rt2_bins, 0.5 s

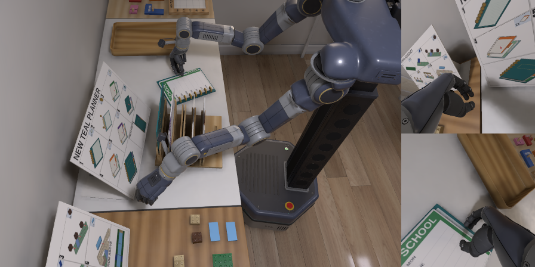R 568 -178 31, -25 40 -88, 54 -70 -47, 33, tips 15 23 124, 23 71 126, 7 71 125, -10 41 65, -21 40 59. L 567 468 96, 5 3 -100, -80 -60 -6, 8, tips 15 -36 125, 23 -58 126, 6 -58 125, -10 -40 66, -22 -39 59. Base. Camera 393 879 1075, 3 -57 -82, -99 -11 4

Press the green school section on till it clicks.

0 124 134 136 130 136 121 200 128 132 128 129 123 128 128 123 128 128 127 129 128 128 128 128 128 128 128 128 128 234 128 128 128 128 128 128 128 128 128 128 128 128 128 128 128 128 128 128
